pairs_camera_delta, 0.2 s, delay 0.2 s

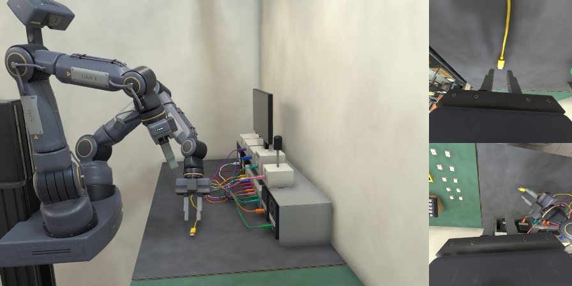R -111 51 932, 33 90 29, -28 -20 94, 20. L -68 234 1121, 0 95 -30, 100 -2 -6, 28. Base. Camera 521, -4 -98 -22

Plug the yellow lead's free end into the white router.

R: position x=+0 y=+0 z=+0 rotation rx=-0.1 ry=+0.0 rz=+0.0 | L: position x=+1 y=+24 z=+6 rotation rx=-0.1 ry=+1.6 rz=+0.1 | base forward=+0 left=+0 turn_left=+0.0
